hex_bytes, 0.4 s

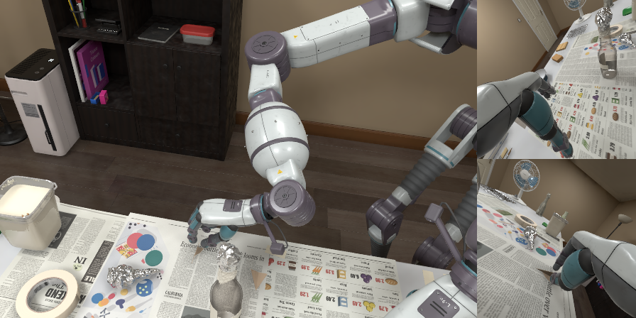R -51 735 552, -40 91 7, -90 -41 17, 0, tips 21 44 153, 24 73 155, 9 54 89. L 266 591 240, 0 100 0, 81 0 58, 119, tips 21 13 152, 30 -130 154, 6 -130 154. Camera 766, 4 65 76, 100 -5 0

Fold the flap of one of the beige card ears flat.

7FD80B7FA8798027F9FFF8008138008007E780080080181280A7FD800800800801000800800800800800800800800800
